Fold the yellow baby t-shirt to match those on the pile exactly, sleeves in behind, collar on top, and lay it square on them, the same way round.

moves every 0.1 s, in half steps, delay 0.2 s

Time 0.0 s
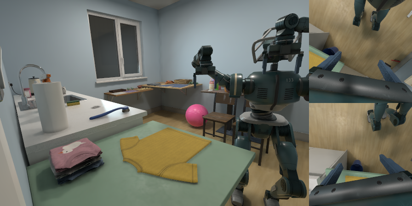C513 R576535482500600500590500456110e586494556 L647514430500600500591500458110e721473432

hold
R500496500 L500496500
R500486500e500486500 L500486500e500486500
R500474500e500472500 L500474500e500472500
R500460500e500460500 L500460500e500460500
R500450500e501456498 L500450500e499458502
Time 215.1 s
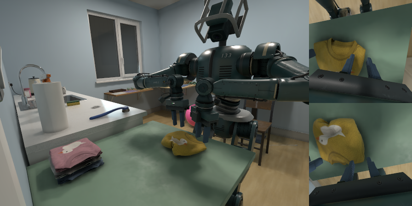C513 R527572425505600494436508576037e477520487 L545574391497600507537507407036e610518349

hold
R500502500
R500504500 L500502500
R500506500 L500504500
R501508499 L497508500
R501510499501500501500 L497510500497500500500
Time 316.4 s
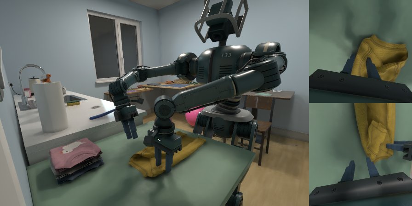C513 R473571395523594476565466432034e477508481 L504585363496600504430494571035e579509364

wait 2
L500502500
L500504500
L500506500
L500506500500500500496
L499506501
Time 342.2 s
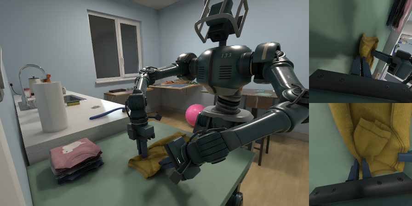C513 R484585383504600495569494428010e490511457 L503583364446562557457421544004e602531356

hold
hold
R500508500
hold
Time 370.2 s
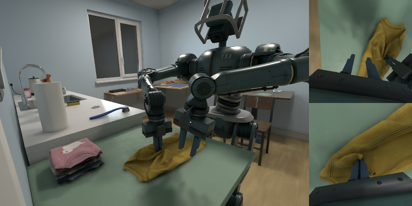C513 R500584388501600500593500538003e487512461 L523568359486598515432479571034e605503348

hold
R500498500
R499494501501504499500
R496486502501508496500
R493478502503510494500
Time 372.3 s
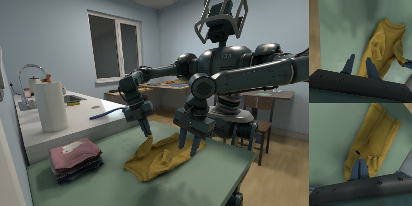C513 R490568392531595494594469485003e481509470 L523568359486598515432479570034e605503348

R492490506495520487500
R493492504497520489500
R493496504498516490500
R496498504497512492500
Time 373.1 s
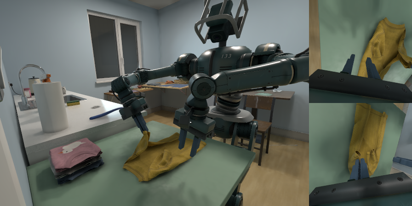C513 R487565394542589481582454465003e478512479 L523568359486598515432479571034e605503348

hold
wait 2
R500500500499500499500 L499500501500502500500
R499500501 L497500506500506500500
R497500503498502496500 L492498512499510499500
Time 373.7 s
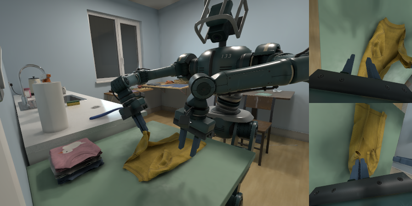C513 R487565394543589481581454464003e478512479 L523568359486598515432479571034e605503348

R496498504497504494500 L488496516499514499500
R494498506496506493500 L482496522499520499500
R494500506494506492500 L479496527497524497500
R494500506496506490500 L478496529496528499500
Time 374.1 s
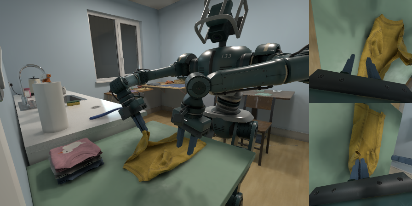C513 R487565395545587479579450464003e478513480 L521567362487598515438480576034e603503349

R492500506496506490500 L478498529496528499500
R492500506496506490500 L479500527496528499500
R494500506494506489500 L479500527497528497500
R494500506494506489500 L479500527497528497500
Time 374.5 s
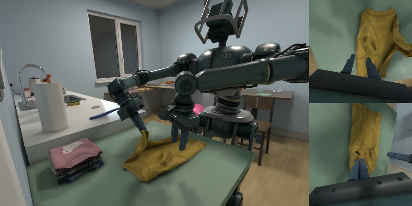C513 R485565396549583474574444462003e477515483 L516567368492599515454483587034e596502352

R493502507496506490500 L479500527496528499500
R493502507496506490500 L481502526494528500500
R494502506496506490500 L482502524493528499500
R494502506494508489500 L481506523493528499500
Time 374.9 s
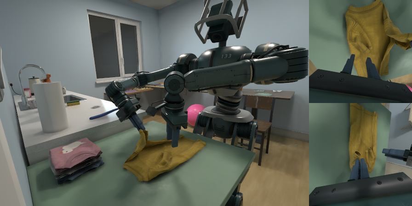C513 R484565398554578469568437461003e476517486 L512567374496599513473486595034e589502355

R494502506493508490500 L481510523492528500500
R493504507493506490500 L481514523492526500500
R494504506494504492500 L481514523492526500500
R493506504494506492500 L484516523492526500500
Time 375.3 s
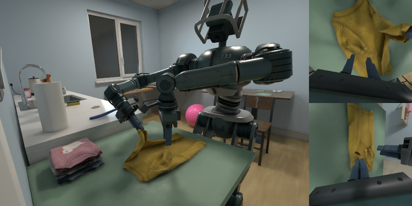C513 R483565399558572462561431461003e476520490 L508568379499600508493492599034e583502360

R494506506493506490500 L485518522492526500500
R494506506494504492500 L486516517494522500500
R496504504496504493500 L488512513494518500500
L493508507497512500500
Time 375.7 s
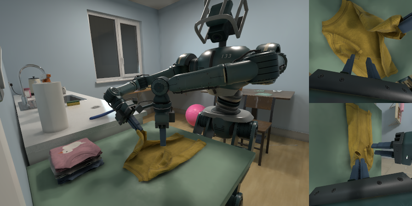C513 R482567400561567457555425462003e476522493 L505572383500600502511498599034e578503364

R499502501 L497506506
R500500500499500499500 L499504501500502500500
hold
L500500500
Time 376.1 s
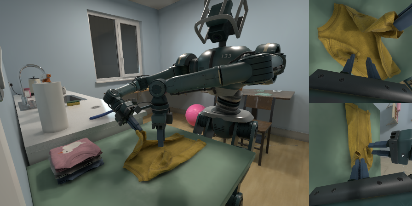C513 R481567401562565455552424462003e477524494 L503573385500600501519499598034e575504366

hold
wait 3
L500502500
L499504501
L500510503
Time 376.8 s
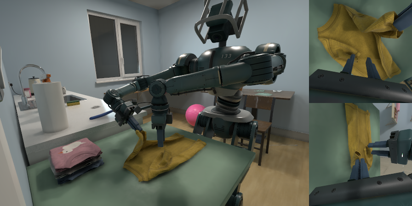C513 R481567401562564455552423463003e477524494 L503573385500600500519500598034e575504366

L500512503
L500512503
L499510501
L499512501499500501500
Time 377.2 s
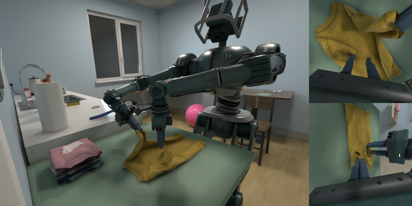C513 R481567401562564455552423463003e477524494 L503575385500600500519500598034e575505367

L499512501
L500512503
L500512503
L500512500
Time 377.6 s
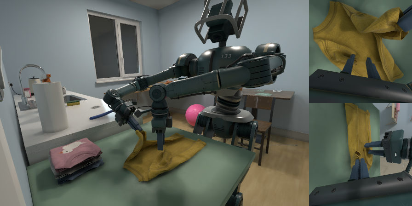C513 R481567401562564455552423463003e477524494 L503578386500600500519500598034e575506367

L500512500
L500512500
L500512500
L500512497
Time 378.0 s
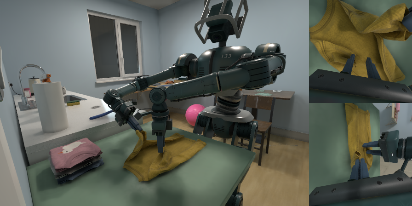C513 R481567401562564455552423463003e477524494 L503580386500600500519500598034e574508367

L500512497
L499512499
L500512500
L500510500
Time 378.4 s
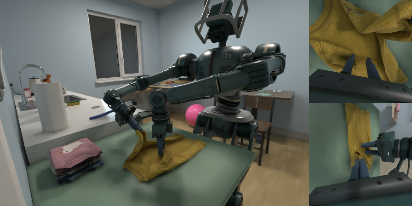C513 R481567401562564455552423463003e477524494 L503583386500600500519500598034e574509368

L501508499
hold
hold
hold
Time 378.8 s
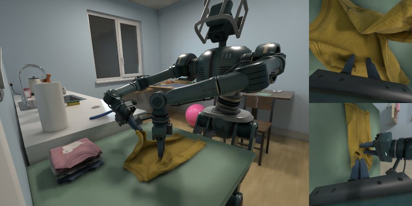C513 R481567401562564455552423463003e477524494 L503585385500600500519500598034e574510368

L499500499500500500496
L498500496500500500492
L498500496
L498500496500500500496
L498500496
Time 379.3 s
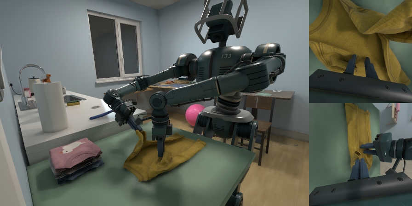C513 R481567401562564455552423463003e477524494 L503585385500600500519500598026e574510368

L500500497500500500496
L501500496
L500500494500500500496
hold
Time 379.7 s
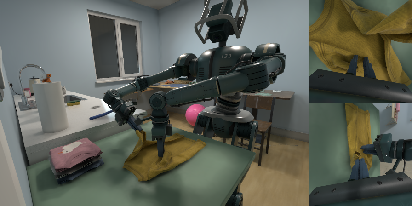C513 R481567401562564455552423463003e477524494 L503585384500600500519500598018e574510368

L498500496500500500496
L498500496
L498500496500500500495
L498500496500500500495
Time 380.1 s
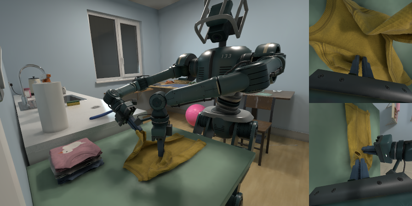C513 R481567401562564455552423463003e477524494 L503584383500600500519500598010e574510368

L500500494
hold
hold
hold
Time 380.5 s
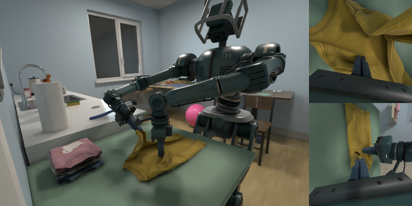C513 R481567401562564455552423463003e477524494 L503584382500600500519500598003e574511368

hold
hold
L499502499
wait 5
L499498499
L499494499501498499500
L498490496503494500500
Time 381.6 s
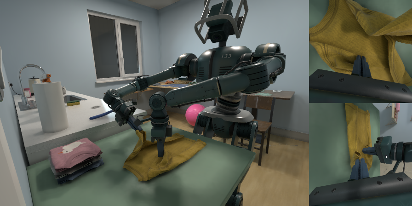C513 R481567401562564455552423463003e477524494 L502585382500600500519500598003e574511368

L498486496503490500500
L498482496503486500500
L497478494506484500500
L498474490507482498500
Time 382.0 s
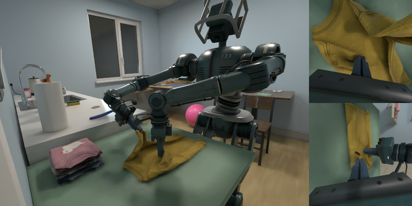C513 R481567401562564455552423463003e477524494 L502583381500600501515499599003e574510368

L497474489507482498500
L496472490506482500500
L498474490506482500500
L500474489506480500500
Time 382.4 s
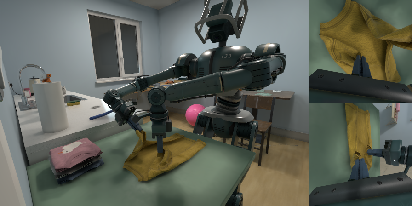C513 R481567401562564455552423463003e477524494 L502578380500600506503494600003e575508367

L498476487506480500500
L497476486507482501500
L500478486507482501500
L501478484507482501500
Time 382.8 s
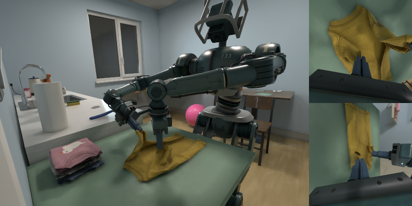C513 R481567401562564455552423463003e477524494 L501572377499600509489491599003e576506366

L500476486507480501500
L500476486507480501500
L500478486506482500500
L500478486507482501500
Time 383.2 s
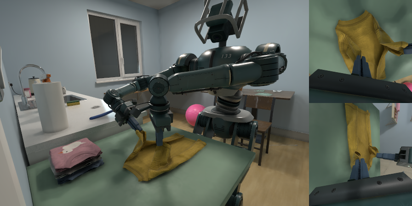C513 R481567401562564455552423463003e477524494 L501568374496599514476485596003e578505364

L500478489506482503500
L500480489506482503500
L498480490506484503500
L497484492506486503500
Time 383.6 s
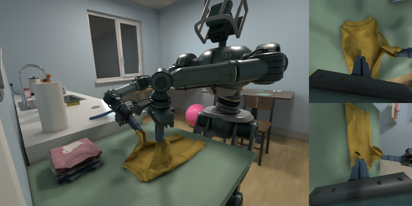C513 R481567401562564455552423463003e477524494 L501563371493598518463481591003e580503362

L498486493504488501500
L498492496
L500494497501496501500
hold
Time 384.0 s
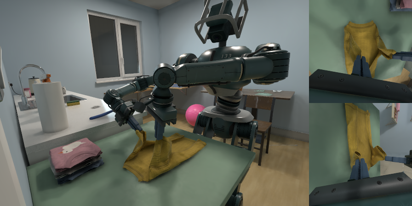C513 R481567401562564455552423463003e477524494 L501559370489597521454477586003e582502361

hold
hold
hold
hold
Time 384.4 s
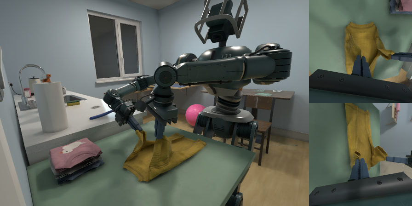C513 R481567401562564455552423463003e477524494 L501559369488597521453476585003e582502360

L499502501
L497502503
L494504506
L492506509
L486510512500498500500
L485512513
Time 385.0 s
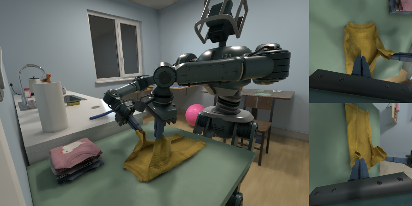C513 R481567401562564455552423463003e477524494 L500559370488597521453476585003e582502361

L485514516
L485514516500498500500
L483516515
L483516515
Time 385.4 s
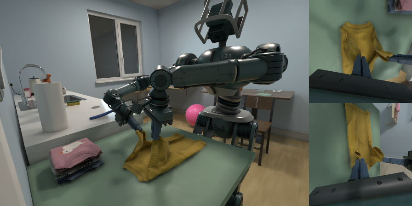C513 R481567401562564455552423463003e477524494 L497561373488597521452476585003e579504363

L486518514
L486520514
L488520513
L488522513
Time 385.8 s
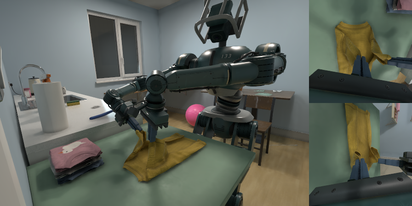C513 R481567401562564455552423463003e477524494 L494565376488597521452476584003e576505366

L488524513
L489524512
L490522510
L490524507
